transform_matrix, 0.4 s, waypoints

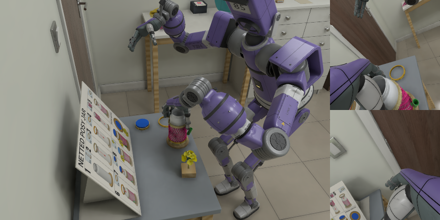R 473 -299 1062, 47 72 -51, 73 -64 -23, 96, tips 15 -12 123, 21 106 124, 4 106 125, -13 107 122. L 486 48 893, 0 0 -100, -17 99 0, 87, tips 15 4 124, 21 -98 125, 4 -98 125, -12 -98 122. Camera 933 779 1588, -37 -70 -60, -88 47 0
right matrix: 0.493 0.732 0.470 0.473 0.266 -0.642 0.720 -0.299 0.828 -0.230 -0.511 1.062; gripper: 0.096; thumb: 0.015 -0.012 0.123; index: 0.021 0.106 0.124; middle: 0.004 0.106 0.125; ring: -0.013 0.107 0.122
left matrix: -0.985 -0.170 0.000 0.486 -0.170 0.985 -0.004 0.048 0.000 -0.004 -1.000 0.893; gripper: 0.087; thumb: 0.015 0.004 0.124; index: 0.021 -0.098 0.125; middle: 0.004 -0.098 0.125; ring: -0.012 -0.098 0.122

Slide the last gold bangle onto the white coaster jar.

left matrix: -0.987 -0.152 0.048 0.470 -0.151 0.988 0.007 0.045 -0.049 -0.001 -0.999 0.901; index: 0.021 -0.097 0.125; middle: 0.004 -0.097 0.125
